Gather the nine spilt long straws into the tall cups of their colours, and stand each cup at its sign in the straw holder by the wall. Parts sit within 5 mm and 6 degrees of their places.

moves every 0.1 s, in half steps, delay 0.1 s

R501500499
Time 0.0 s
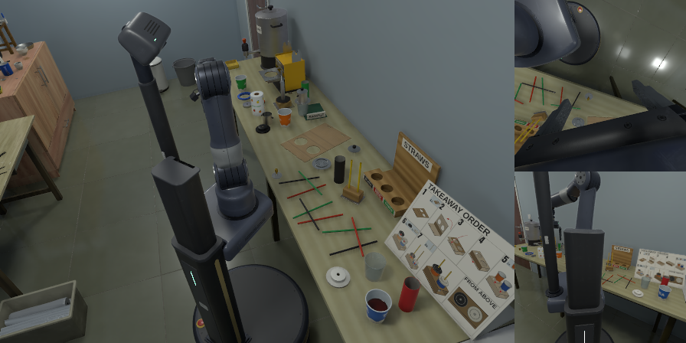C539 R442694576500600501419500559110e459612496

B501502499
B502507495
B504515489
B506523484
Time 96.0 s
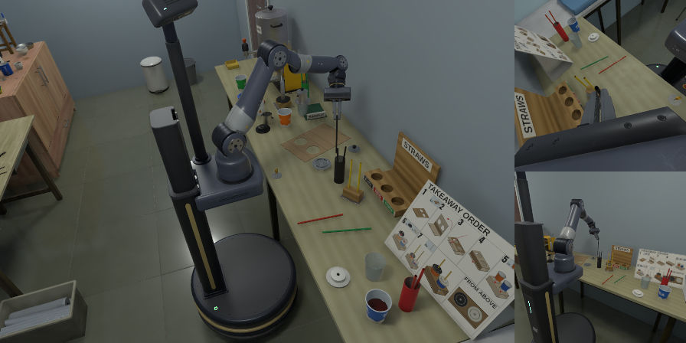C539 R566706581492567426401502513006e505636585

hold
hold
hold
hold
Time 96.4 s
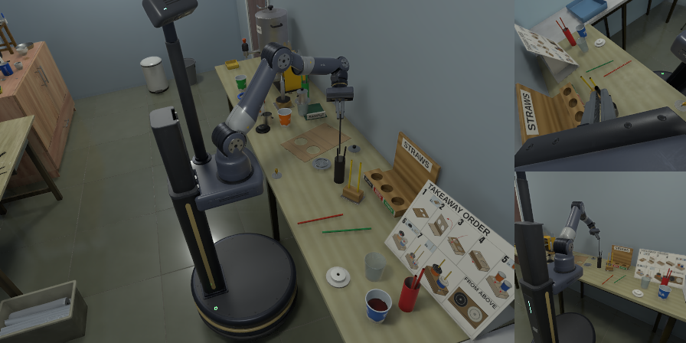C539 R568706581493564424401503511006e505637586

hold
R499498496
R497498494
hold
hold
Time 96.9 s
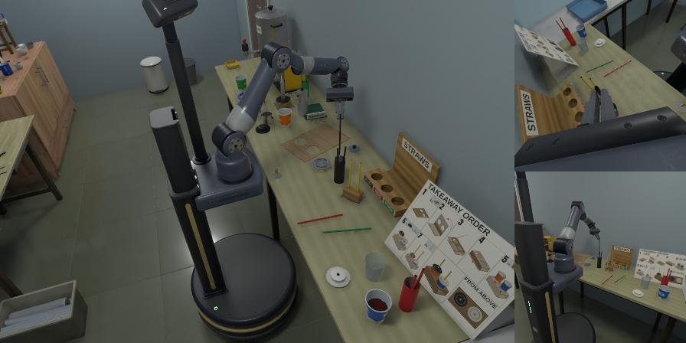C539 R567706581493564424401503511006e505636585

hold
R500518500
R500536500
R500552500
R499564499
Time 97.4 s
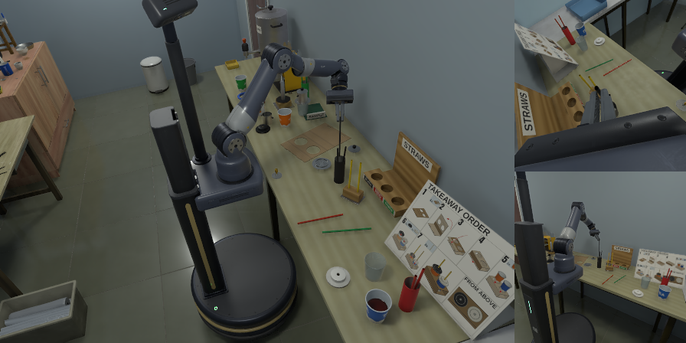C539 R568712581493564424401503511006e508639587

R499574499
R499578499500500500500
R499578499
R499570499
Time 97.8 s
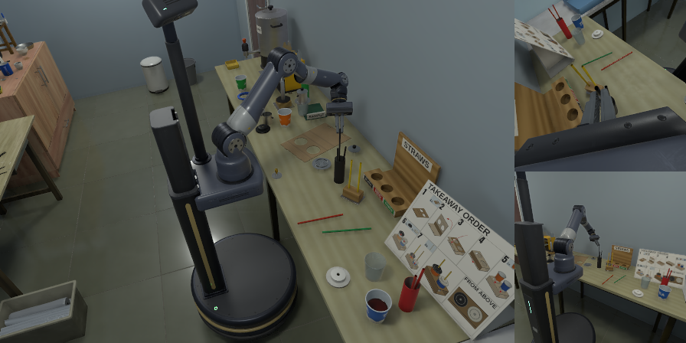C539 R568729581493564423401502511006e513646590

R497558497
R497546497
R499532499
R499520499
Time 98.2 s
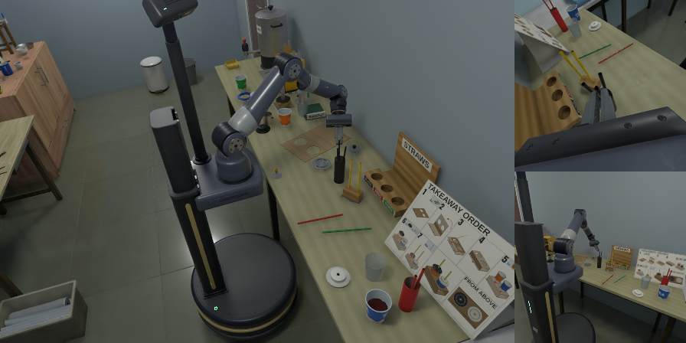C539 R568741581493564423401502511006e516652592

R499508499
hold
hold
hold
R499498499500500500511
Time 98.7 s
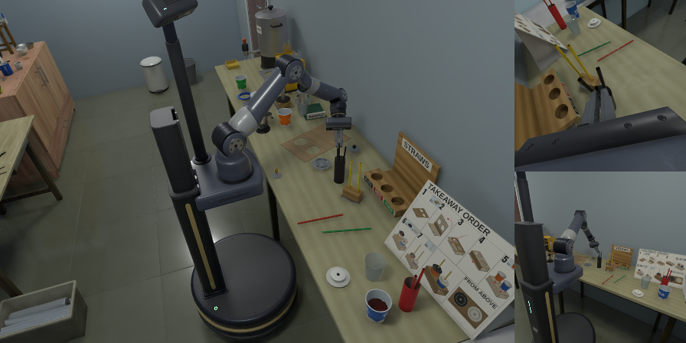C539 R568743581493564424401502511006e517652592

hold
hold
hold
R499496499
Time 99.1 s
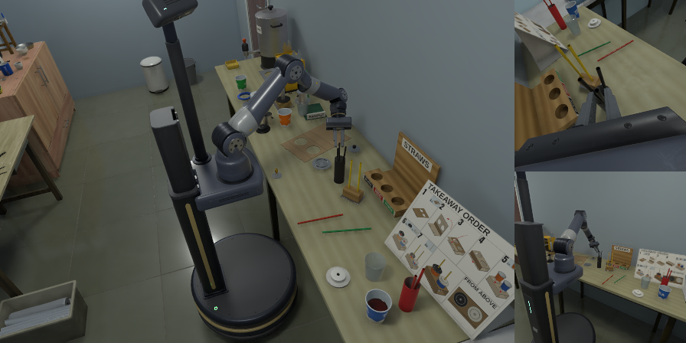C539 R568743581493564423401502511017e517652592

R499480507
R500462514
R496446510503506497500
R490442493506514494500
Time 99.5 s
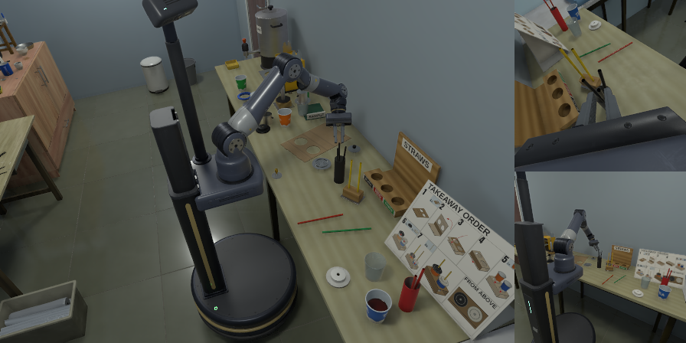C539 R568736584492565424401503513017e514649592

R481452463510524493500
R471476436511530492500
R468496425511532492500
R468506425513532490507
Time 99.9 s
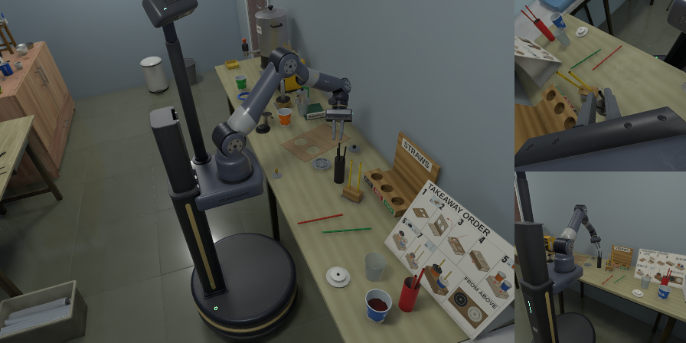C539 R563730572481571433406507534017e512640582

R468516425513532490500
R470522423513534490500
R474528422514534489500
R475532423514532489500
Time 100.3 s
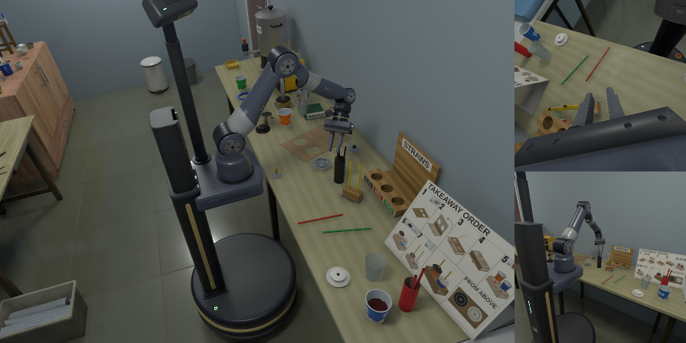C539 R557735555472580447419509557024e511635569

R477534428513530490500
R480538428513532490500
R482542428513532490500
R487546432511534489500
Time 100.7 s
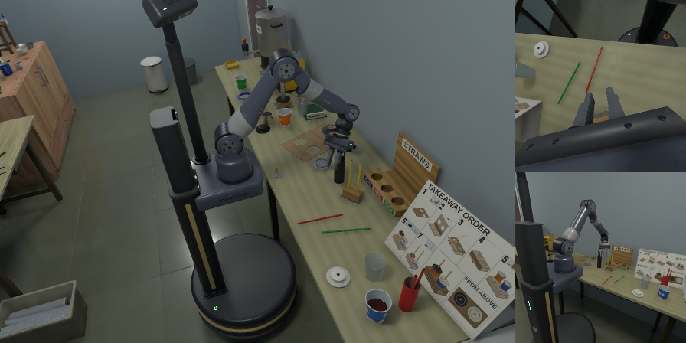C539 R553743539467587463435508576024e512634557

R492552438510534490500
R501558443510532490500
R509568449510534490500
R517574458509534492500
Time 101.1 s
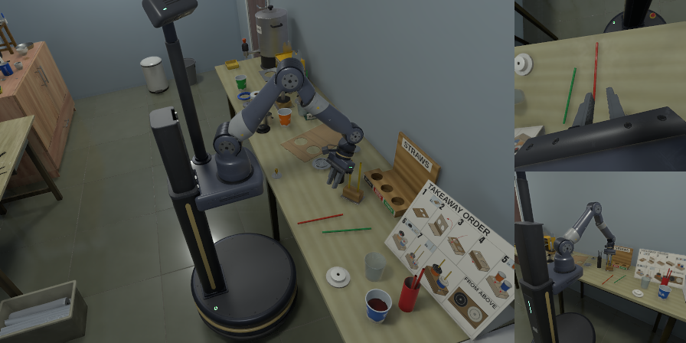C539 R553757526466592479458505591024e518641545

R522576465507532493500
R522574471507528493500
R519558479506522494500
R513544485504516496500
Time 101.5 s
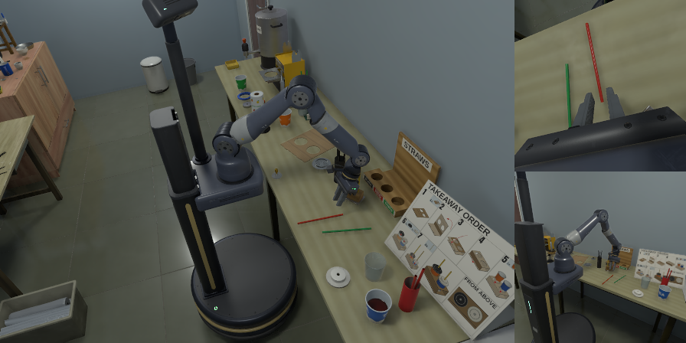C539 R558773519466594491479501598024e526653536

R507522493501510499500
hold
R500498500499500499500
hold
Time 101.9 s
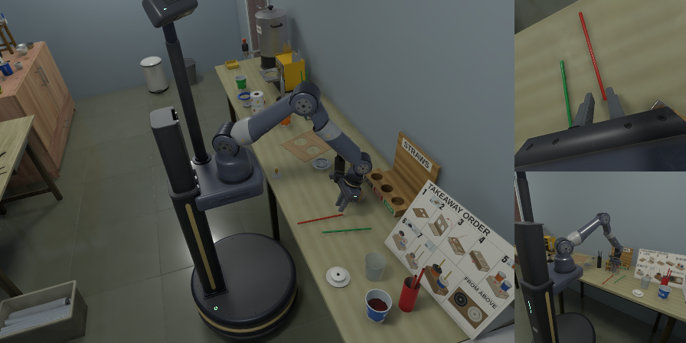C539 R559776518467594493483501599024e528655535

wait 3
R499498501
R497498503
hold
hold
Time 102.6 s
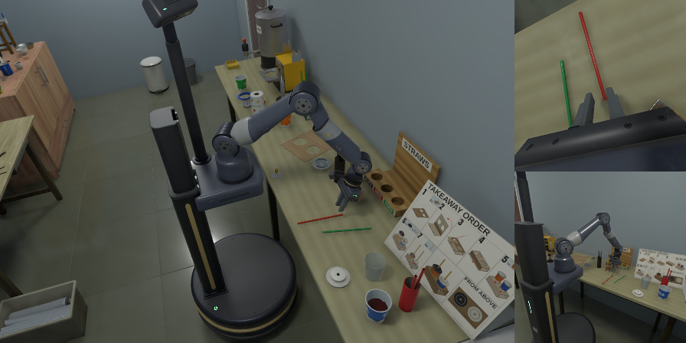C539 R559776519467594493483501599024e527655535

hold
R497520500
R494542500
R493546499
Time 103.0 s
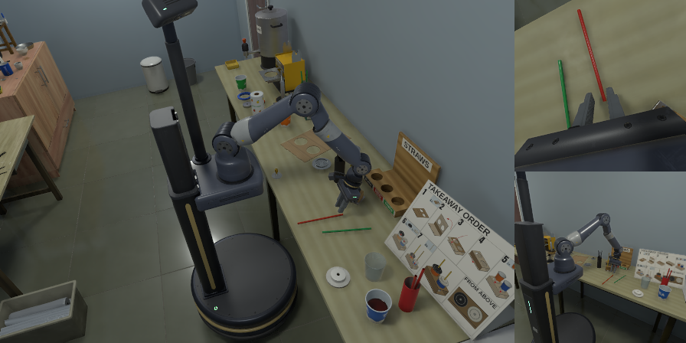C539 R559780519467594493483501599024e529658535

R496536499501500499487
R496524499
R497514500
R497506500
